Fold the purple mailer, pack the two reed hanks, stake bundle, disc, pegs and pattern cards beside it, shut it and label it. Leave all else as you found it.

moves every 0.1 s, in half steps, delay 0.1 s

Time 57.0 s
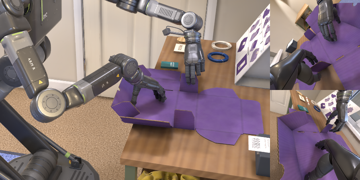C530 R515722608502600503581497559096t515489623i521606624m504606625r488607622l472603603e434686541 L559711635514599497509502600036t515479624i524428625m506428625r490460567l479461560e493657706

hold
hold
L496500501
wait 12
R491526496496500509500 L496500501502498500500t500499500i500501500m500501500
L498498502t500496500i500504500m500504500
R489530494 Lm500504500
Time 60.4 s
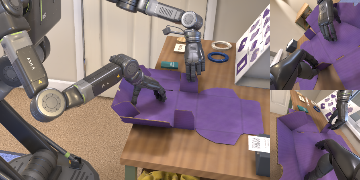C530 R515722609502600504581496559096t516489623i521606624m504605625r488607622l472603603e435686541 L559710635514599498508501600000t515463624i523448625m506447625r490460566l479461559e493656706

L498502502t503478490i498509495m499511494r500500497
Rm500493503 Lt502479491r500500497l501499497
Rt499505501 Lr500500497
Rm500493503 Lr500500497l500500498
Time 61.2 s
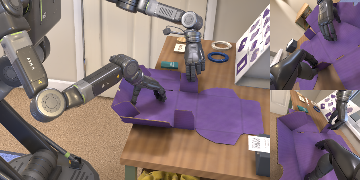C530 R515722609502600504581496559096t515488622i521606624m504605625r488607622l472603603e435686541 L559711635514599498508501600000t515460623i523448625m506447625r491460559l479460554e493656706

Rt499505501 L482492504502502500500
L468486504501504494500r499499499l500499499
Rm500495503 L463488508498504480500
Rt498505501 L463492508496502468500
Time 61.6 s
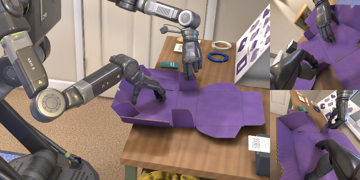C530 R515722609502600504581496559096t516488622i521606624m504605625r488607622l472603603e435686541 L556709635518598498510500599000t515460623i523448625m506447624r490459557l479459552e492656709

L462496506496502462500t503480492r500499499l500499499
L462500504496504462500e476512544
L462504504496504462500
Rm499496502 L460508506497504464500
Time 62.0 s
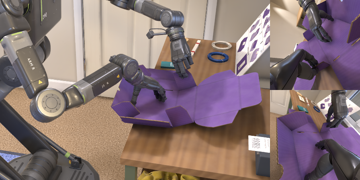C530 R515722609502600504581496559096t515488622i521606624m504605625r488607622l472603603e435686541 L551707636543590494512501599000t515460624i523448625m506447624r490458556l478458551e486659722

L457510507498504470500
L452516506498504480500t504479491r500499500
Rm500496503 L450522504501504496500
L452528504506504511500
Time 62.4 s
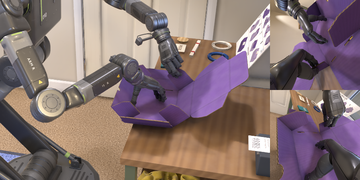C530 R515722609501600504581497559096t515488622i521606624m504606625r488607622l472603603e435686541 L545707637560580491515501599000t514461624i523448625m506448624r490457556l478458551e479661731

Rm500496503 L456536505509504525500i498509496m499509496
Rm500496503 L460540506509504533500
L467544507509504535500
L475542505508504531500t507478491m500508497
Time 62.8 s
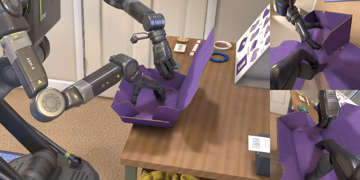C530 R515722609501600504581497559096t515489622i521606624m504606625r488607622l472603603e435686541 L537711638547588492518499598000t513461623i523448625m505448623r490457556l478458551e479661732

Rt499504501
L494520501
Rm501496503
Rm501497503 L496514503503500504500
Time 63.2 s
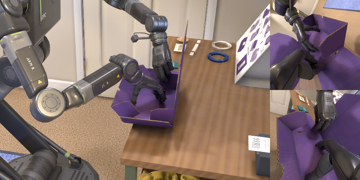C530 R515722609502600504581497559096t515489622i521606624m504606625r488607622l472603603e435686541 L534714638539592494520498598000t514460624i523448625m506448623r490457556l478458551e480661730

hold
hold
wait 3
R489540494t500514503i500490501m500494500r500495500l500496502 L498518500t507475488i497512495m499510496
R489534494t500518502i500485501m500490500r500489500l500491504 L498522500t508470484i497514493m499512494
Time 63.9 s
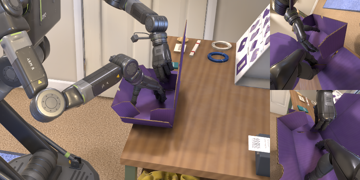C530 R515722609502600504581497559096t515489622i521606624m504606625r488607622l472603603e435686541 L534714638538592494520498598000t514460624i523448625m506448623r490457556l478458551e480661730

R489514494t500519502i500485501m500488500r500488500l500490505 L498526500t508469484i497515493
R489492496i500487500m500485501r500488500l500489503 L498524500i497516492m498513494
R489468498499498506500t500515501i500486501m500485502r500488500l500488501 Lt504470484i496514493m496513494
R490446500502494500500t500510500i500488500m500487501r500488500l500488501
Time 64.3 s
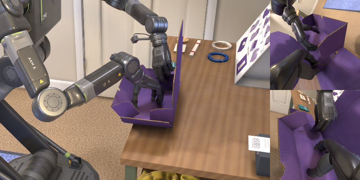C530 R514721608497600502581502559070t515506625i521587625m504596625r488592622l473588609e436685541 L534715638538592494520498598000t515460623i523448625m507448623r490457556l478458551e480662730

R488430500504486491500t500509500i500495500m500488500r500488500l500495500
R484430501509480484500t500502500i500495500m500488500r500495500l500497500
R476432505512478481500t500502500m500488500r500495500
R469442506512476481500t500502500m500495500r500496500
